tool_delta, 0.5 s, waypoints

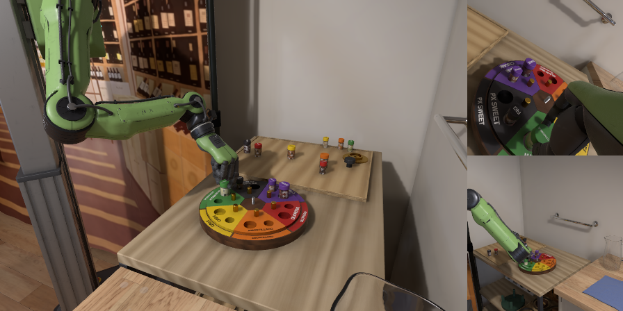R -31 375 711, -2 100 0, 77 1 -63, 14, tips 15 26 124, 15 64 125, 7 45 64, -10 43 56. Base. Camera 444, -1 38 92, 100 2 0

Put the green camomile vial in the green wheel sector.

R500500494500500500503t500498500i500503501m500500501r500500500 B500500500
